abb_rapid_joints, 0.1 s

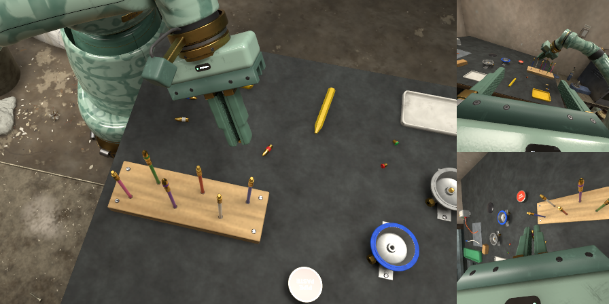R joints 140 22 -98 91 108 -98 -33, 685 -88 157, 63 -6 -78, -59 -69 -42, 7. L joints -46 72 99 141 141 -36 173, 455 259 241, 67 -74 -10, -74 -67 6, 110. Torso joints 104. Camera 861 -238 627, -32 24 -92, 60 80 0
T_ROB_R: MoveAbsJ [140.0,22.0,-97.7,91.4,107.9,-98.1,-32.6], vmax, fine, tool0;
T_ROB_R: g_MoveTo 7.0;
T_ROB_L: MoveAbsJ [-46.3,72.5,99.4,141.1,140.6,-35.8,173.2], vmax, fine, tool0;
T_ROB_L: g_MoveTo 110.0;
Set_torso [104.1];

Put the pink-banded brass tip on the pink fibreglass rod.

T_ROB_R: MoveAbsJ [146.3,30.5,-99.8,102.6,108.6,-97.2,-5.0], vmax, fine, tool0;
T_ROB_R: g_MoveTo 4.3;
T_ROB_L: MoveAbsJ [-46.4,72.5,99.6,141.1,140.4,-35.8,173.4], vmax, fine, tool0;
